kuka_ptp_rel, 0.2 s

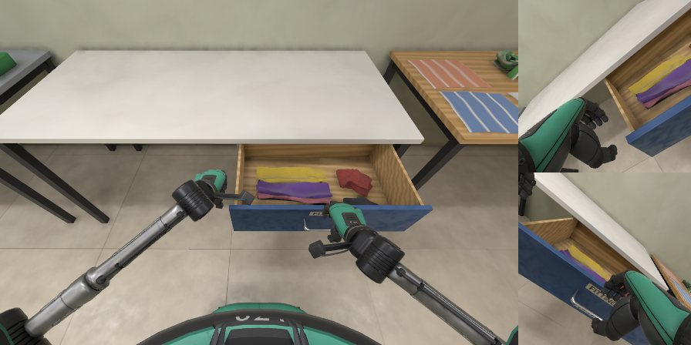R joints -20 45 -24 129 -13 -53 57, 353 -194 797, 18 0 -98, 98 0 18, 46, tips 15 16 124, 21 78 125, 4 78 125, -12 78 122, -28 80 109. L joints 10 31 -40 116 -4 -70 50, 437 111 819, 10 0 -99, -99 0 -10, 44, tips 15 -18 124, 21 -76 125, 4 -77 125, -12 -77 122, -28 -79 110. Torso joints 311. Base. Head 0 49. Camera 104 0 1359, 61 0 -79, 0 -100 0

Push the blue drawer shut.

R: PTP_REL {A1 -5.79, A2 -0.98, A3 1.43, A4 -2.40, A5 -7.65, A6 6.40, A7 4.38}
R: GRIP(46.3)
L: GRIP(44.4)
